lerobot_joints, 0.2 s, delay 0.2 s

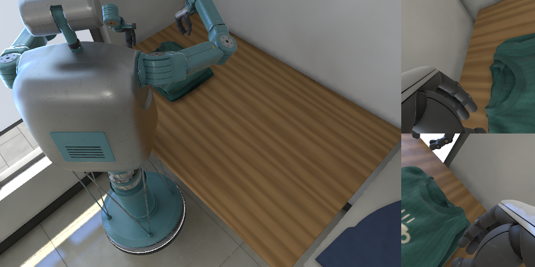R joints 69 46 -46 83 80 -83 -25, 557 -276 986, -10 -10 -99, 60 79 -14, 16, tips 15 32 124, 21 62 126, 4 63 125. L joints 89 12 -86 96 54 -87 83, 497 -22 963, -15 -3 -99, -99 2 15, 24, tips 15 -27 124, 21 -66 125, 4 -65 125. Torso joints 303. Base. Camera -694 -447 1888, 59 7 -80, 4 -100 -6
{"right_j1.pos": 69.0, "right_j2.pos": 45.6, "right_j3.pos": -45.7, "right_j4.pos": 83.4, "right_j5.pos": 80.1, "right_j6.pos": -83.2, "right_j7.pos": -24.8, "right_grip.pos": 17, "right_thumb_x.pos": 15.2, "right_thumb_y.pos": 31.7, "right_thumb_z.pos": 123.9, "right_index_x.pos": 21.1, "right_index_y.pos": 62.4, "right_index_z.pos": 125.6, "right_middle_x.pos": 4.3, "right_middle_y.pos": 62.8, "right_middle_z.pos": 125.0, "left_j1.pos": 89.3, "left_j2.pos": 12.0, "left_j3.pos": -86.3, "left_j4.pos": 96.2, "left_j5.pos": 54.4, "left_j6.pos": -87.3, "left_j7.pos": 83.5, "left_grip.pos": 25, "left_thumb_x.pos": 15.2, "left_thumb_y.pos": -26.5, "left_thumb_z.pos": 124.3, "left_index_x.pos": 21.1, "left_index_y.pos": -66.0, "left_index_z.pos": 125.4, "left_middle_x.pos": 3.8, "left_middle_y.pos": -65.3, "left_middle_z.pos": 125.3, "t1.pos": 302.9, "forward.pos": 0.0, "left.pos": 0.0, "turn_left.pos": 0.0}

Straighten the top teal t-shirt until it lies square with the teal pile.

{"right_j1.pos": 65.7, "right_j2.pos": 40.5, "right_j3.pos": -47.5, "right_j4.pos": 81.6, "right_j5.pos": 73.0, "right_j6.pos": -75.0, "right_j7.pos": -19.0, "right_grip.pos": 16, "right_thumb_x.pos": 15.4, "right_thumb_y.pos": 32.4, "right_thumb_z.pos": 124.0, "right_index_x.pos": 21.2, "right_index_y.pos": 62.7, "right_index_z.pos": 124.9, "right_middle_x.pos": 4.4, "right_middle_y.pos": 62.6, "right_middle_z.pos": 125.0, "left_j1.pos": 86.3, "left_j2.pos": 5.8, "left_j3.pos": -89.4, "left_j4.pos": 92.5, "left_j5.pos": 48.3, "left_j6.pos": -92.9, "left_j7.pos": 97.0, "left_grip.pos": 13, "left_thumb_x.pos": 15.3, "left_thumb_y.pos": -32.7, "left_thumb_z.pos": 123.4, "left_index_x.pos": 21.2, "left_index_y.pos": -62.3, "left_index_z.pos": 124.5, "left_middle_x.pos": 3.8, "left_middle_y.pos": -62.0, "left_middle_z.pos": 124.9, "t1.pos": 303.0, "forward.pos": 0.0, "left.pos": 0.0, "turn_left.pos": 0.0}
